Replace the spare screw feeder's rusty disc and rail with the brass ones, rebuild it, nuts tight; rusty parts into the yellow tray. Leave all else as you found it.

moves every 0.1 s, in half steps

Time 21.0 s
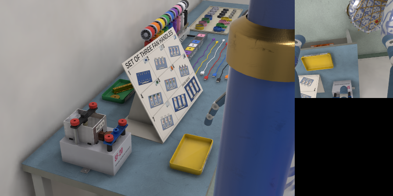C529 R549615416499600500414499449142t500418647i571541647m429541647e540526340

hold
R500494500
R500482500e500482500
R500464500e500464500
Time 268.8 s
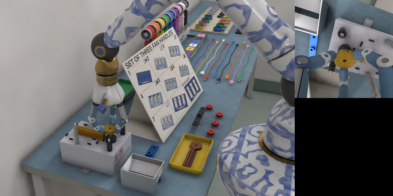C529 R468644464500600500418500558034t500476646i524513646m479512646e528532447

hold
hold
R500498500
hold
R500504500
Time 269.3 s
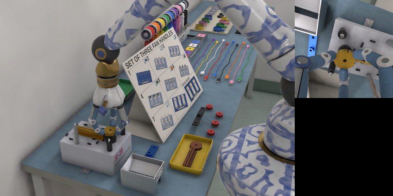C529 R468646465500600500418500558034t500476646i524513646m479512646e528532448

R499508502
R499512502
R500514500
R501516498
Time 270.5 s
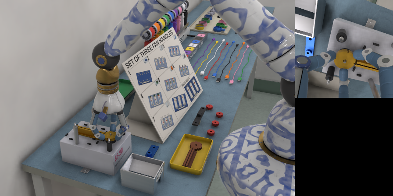C529 R468651465500600500418500558036t500475646i524514646m478512646e526535448

R500486500t500498500i502501500m499501500
R501472498500498500500t500498500i502501500m498501500
R505462496t500494500i505503500m494503500
R509460491500496500500t500488500i510506500m489506500
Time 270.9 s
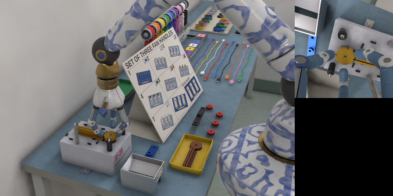C529 R468646464500600500418500557042t500472646i527515646m476513646e528532447

R517466486500494500500t500484500i514508500m485509500
R523472478500494500500t500481500i516510500m483510500
R532478470500494500500t500481500i517510500m483510500
R539484462500492500500t500481500i517510500m483510500
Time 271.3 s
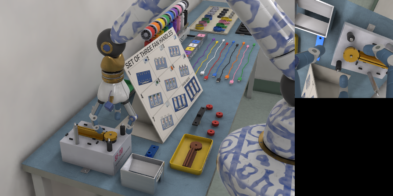C529 R472640460499600500416499554082t500451646i544525646m458524646e534526445

R546490457498492499500t500486500m487508500
R548494453499492497500i506503500
R547500455499492497500
R542506459500492500500
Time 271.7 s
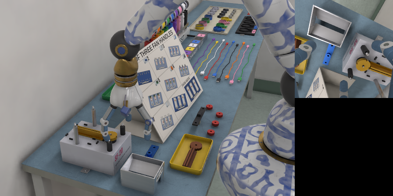C529 R482639451500600500412500548110t500437646i555531646m446531647e540520440

R535514464500494500500
R530520469498494499500
R528528474498494499500
R523532478500494500500
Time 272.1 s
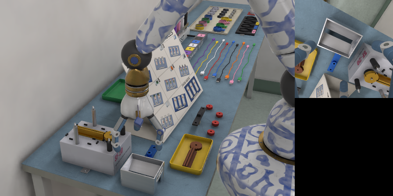C529 R489643444500600500410500544110t500437646i555531646m446531646e542519438

R518538483500494500500
R514544487500494500500
R509548491500494500500
R506546494498494499500
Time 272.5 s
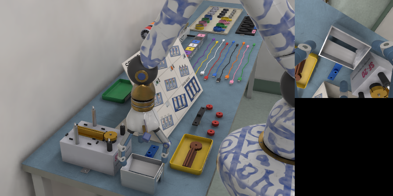C529 R492652441500600500409500540110t500437646i555531646m446531646e537522438

R501528498
R500510500500498500500
hold
hold
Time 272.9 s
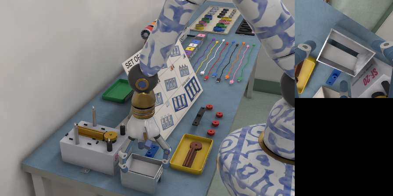C529 R492656441500600500408500539110t500437646i555531646m446531646e534524438

R500512500
R502526501500498500500
R501530498
R501528498
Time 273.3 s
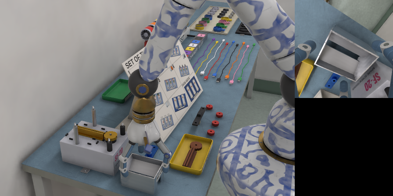C529 R492660441500600500407500538110t500437646i555531646m446531646e531526439

R500526500
R500524500
R500514500
hold
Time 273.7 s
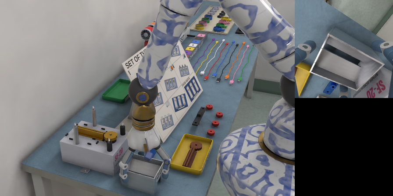C529 R492665441500600500407500538110t500437646i555531646m446531646e528529439

R502500501
hold
Rt500505500i497499500m503498500
Rt500508500i495497500m505497500
R499498502t500507500
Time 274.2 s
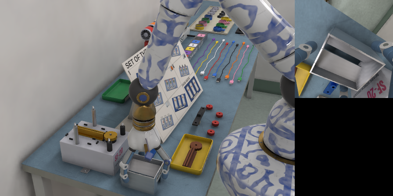C529 R493665441500600500407500538104t500441646i553530646m448530646e528529439

Rt500502500i495497500m505497500
Ri495497500m505497500
Rt500500501i495497500m505497500
Rt500502500i495497500m505497500
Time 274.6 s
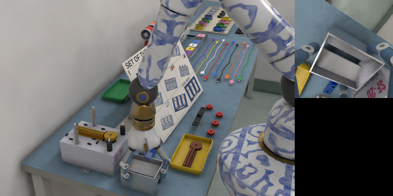C529 R492665441500600500407500538095t500443647i547527646m453527646e528529439

Rt500503500i499500500m501500500
Rt500504499
Rt500503500
Rt500499500i498499500
R498500499t500506500i490494500m510494500
Rt500513499i481489498m519489498
R500500500t500518498i476487496m524486496
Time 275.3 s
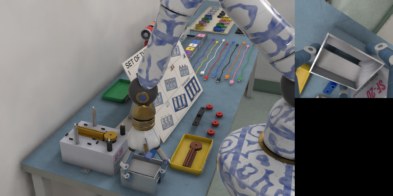C529 R492665441500600500407500538089t500447646i545525646m454525647e528529439

Rm524488496
Ri477490496m524490496
Rm524491496
Ri476490496
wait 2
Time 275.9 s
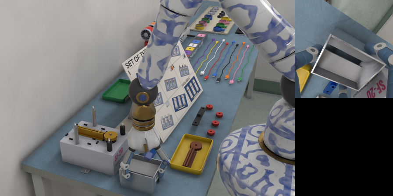C529 R492665441500600500407500538085t500451646i545524646m455524646e528529439

hold
Ri476491496m525491496
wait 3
Ri475492496m525492496
hold
hold
R500480500
R500458500
R500432500i474492495m526492495
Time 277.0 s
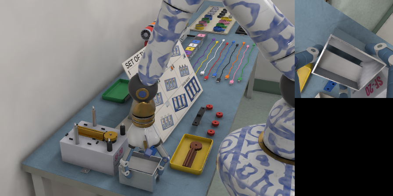C529 R492661441500600500407500538085t500452646i545525647m455525647e531527439

R500410500
R499398502
R499396502500502500500t500511499i475492496m525493496
R494406503
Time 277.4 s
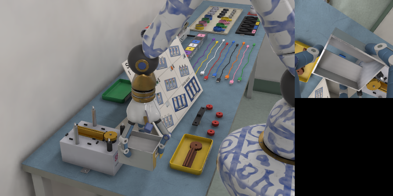C529 R492641441500600500408500538085t500452646i545525647m455525647e545517436

R489418508
R482432513
R474440518m526492496
R466450525t500510499i474493496
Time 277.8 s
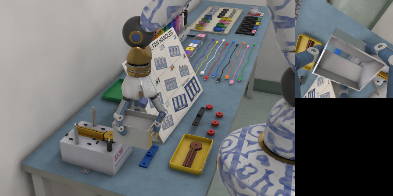C529 R489626443500600500408500538085t500452646i545525647m455526647e552513435

R461458531
R453470536
R445478539
R435488545
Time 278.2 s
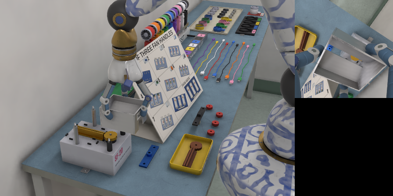C529 R479619450500600500408500538085t500453647i545526647m455526647e548516438

R429494552
R424500557
R421504558
R429512552t500508499i473493495m526493495
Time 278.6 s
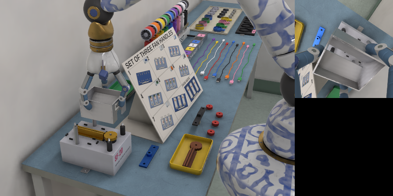C529 R464619461501600499408501538085t500453647i545526647m455526647e536524444

R439522546
R450530539
R459538530i474493495
R470546522
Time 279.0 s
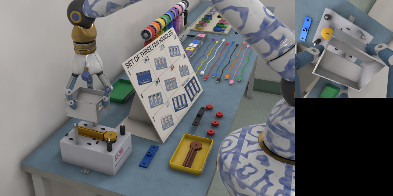C529 R453625470500600499408501538085t500453647i545526647m455526647e526535449

R479554514m527494495
R489556508
R496552503502500501500t500507499
R500548500
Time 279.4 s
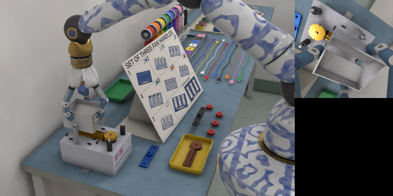C529 R449636472500600500408500538085t500453647i545526647m455527647e521542451

R501542498
R501526498
Ri473494495
hold
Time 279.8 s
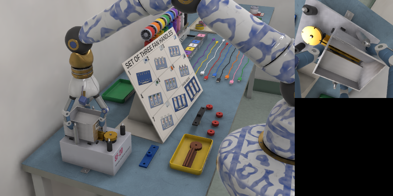C529 R449642472500600500408500538085t500453647i545527647m455527647e519544451

hold
Rt500506499
hold
R500498500499500497500m527494495
R500500500497500494500
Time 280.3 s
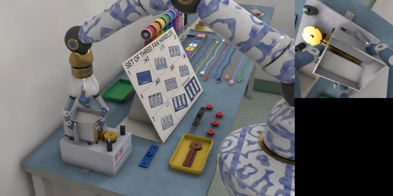C529 R449642472501600500408501538085t500453646i545527647m455527647e519544451

R500500500496500491500
R500500500
R500502500
R500506500
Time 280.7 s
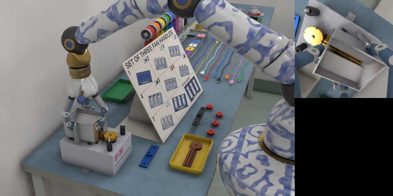C529 R449643472505600498408505538085t500453646i545527647m455527647e517547452

R500506500
R497504501
R497502501501500503500
R500502500502500505500
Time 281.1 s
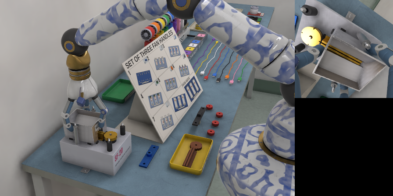C529 R449644472504600498408504538085t500453646i545527647m455527647e517548452

R504502500503500506500
R505504498503500506500
hold
hold
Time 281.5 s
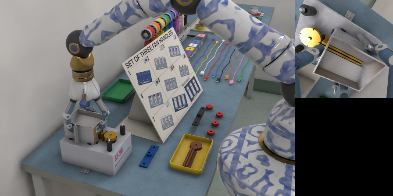C529 R450645472500600500408500538085t500453646i545527647m455527647e519545452

R500500500
R500500500500500500500
hold
R500502500t500503500i487496499m513496499
Rt500499500i500500501m500500501
Ri501500500m499500500
Rt500498500i501501500m499501500
R500494500t500498500i501501500m499501500
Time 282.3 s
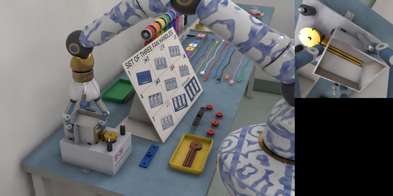C529 R450645472500600500408500538090t500451646i547527647m452528647e519545452

R500482500t500497500i502502500m498502500
R500468500t500490500i507504500m494504500
R500462500t500491500i506503500e513484505
R500468500i503501500m497501500
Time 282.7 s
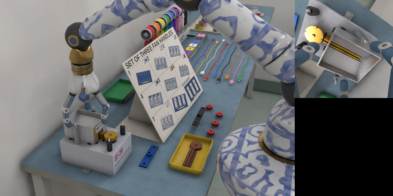C529 R450639471500600500408500538104t500442647i552531647m447531647e520543452

R500484500i499499500m501499500
hold
hold
hold
R506474501500502500500t500506500i496498500m504498500
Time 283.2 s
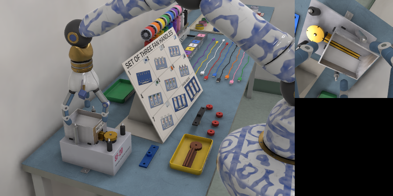C529 R450638471500600500408500538102t500441646i551530647m449530647e521542452

R512448502500506500500t500512500i492495500m508495500
R525438504500508500500i491494500m510494500
R536444508500508500500t500507500i490494500m510494500
R552454512500508500500t500504500i490494500m510494500
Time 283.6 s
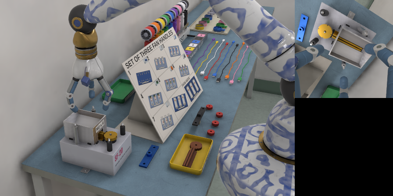C529 R454627472500600500410500543081t500452647i542524647m458524647e527535451

R569464515500508500500t500507500i490494500m510494500
R586476517498508499500t500511500i489494500m511494500
R597486518498510499500t500512500i489494500m511494500
R605494520499512497500t500512500i489494500m511493500
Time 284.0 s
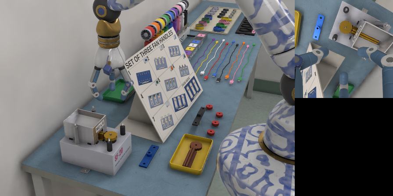C529 R471622476499600500412499548056t500463647i530517647m470518647e539523450

R607498521501512498500t500512500i490494500m510494500
R607498526501512498500t500510500i494497499m505497499
R607498533499512497500t500505500i496498499m504498499
R604500542499510497500i496498499m504498499
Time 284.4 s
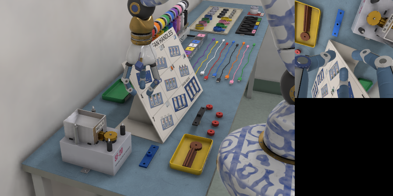C529 R493621481499600500417499556034t500475647i521512647m478512646e553515447

R599500549498510499500t500506497i490494496m510494496
R595498556498512499500t500503499i497498499m503498499
R591498563501512498500t500500501i502501501m498501501
R587500570501512498500
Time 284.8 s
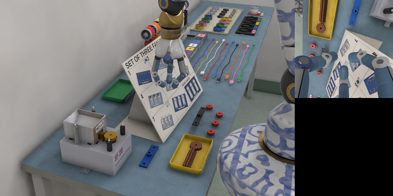C529 R513621493499600500422499562024t500478646i517509645m483509645e562512448

R584500572501512498500
R576504570499510497500
R568508564501510498500
R560518557501510498500
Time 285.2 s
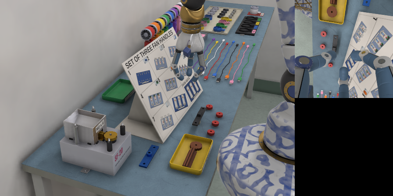C529 R529622507500600500427500568031t500476647i520511647m480511647e566512452

R553528549500508500500
R544542542500508500500
R537552533501508498500
R528564524501508498500
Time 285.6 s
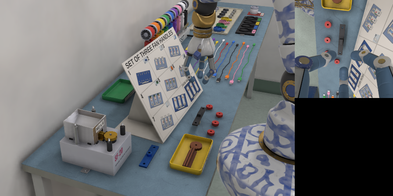C529 R539630516500600499431500572031t500476647i520511647m480511647e565516460

R518574517502508501500
R509586509502508501500
R505592503502510501500
R503584499500510500500
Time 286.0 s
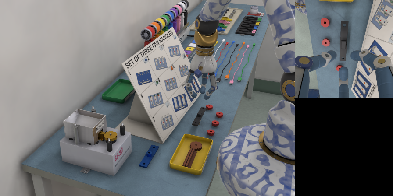C529 R541645519500600500435500576031t500476647i520511647m480511647e561523471

R501568498500508500500
R498538499
hold
R500500500
